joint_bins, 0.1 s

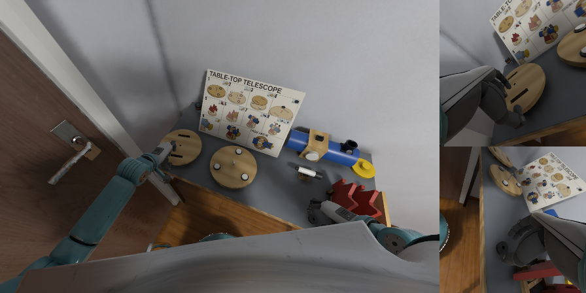R joints -57 31 23 124 59 -33 -33, 185 -370 45, 0 0 -100, 94 34 0, 43, tips 15 18 124, 24 76 125, 6 76 125. L joints 12 24 -29 100 13 -43 18, 492 148 60, 21 -13 -97, -92 30 -24, 29, tips 16 -17 107, 16 -78 109, 6 -43 75. Torso joints 332. Base. Camera 130 -9 654, 55 -7 -83, -13 -99 0

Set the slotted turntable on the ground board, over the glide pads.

128 128 128 128 128 128 128 114 128 128 128 128 128 128 128 128 128 128 128 128 128 128 128 128 68 128 127 128 128 129 127 128 128 127 128 128 128 128
